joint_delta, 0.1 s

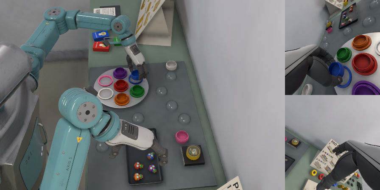R joints 127 27 -56 83 74 -115 48, 541 -171 1231, 0 0 -100, 100 0 0, 96, tips 15 -12 123, 21 106 124, 4 106 125. L joints 88 88 -71 100 111 -62 -35, 486 425 916, 0 -1 -100, -73 68 0, 44, tips 15 -18 124, 21 -76 125, 4 -76 125. Torso joints 198. Base. Camera 581 -563 1896, -5 66 -75, 100 6 0

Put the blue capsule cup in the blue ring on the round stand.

L489509494494506509483485t502492499i500505500m500502500 B500500500
